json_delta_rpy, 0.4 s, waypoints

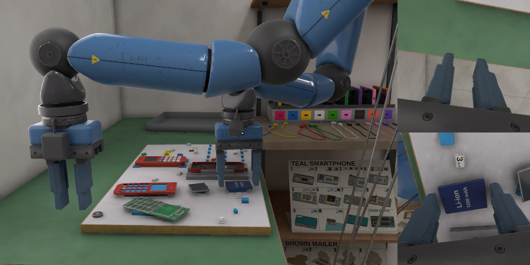R 385 70 41, 0 0 -100, 99 13 0, 64. L 642 314 94, 0 0 -100, -100 0 0, 27. Base. Camera 385 833 322, 11 -97 -22, -99 -10 -3

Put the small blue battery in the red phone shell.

{"right": {"position": {"x": 0.4, "y": 0.1, "z": -2.7}, "grip": 0.53}, "left": {"position": {"x": 0.0, "y": 0.0, "z": -0.1}}, "base": {"forward": 0.1, "left": 0.0, "turn_left": 0.0}}
